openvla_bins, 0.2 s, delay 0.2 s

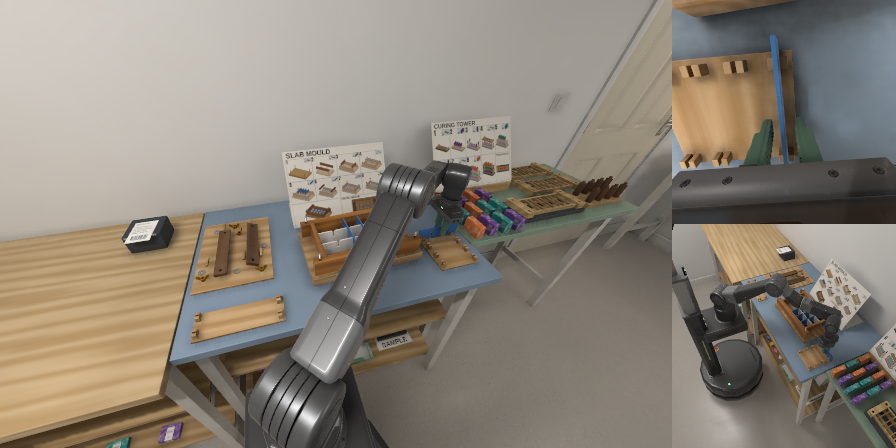R 393 21 930, 0 78 63, -26 -60 75, 24. Base. Camera 1490, 0 -78 -62

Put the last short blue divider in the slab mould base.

128 128 128 128 128 128 0 128 128 128
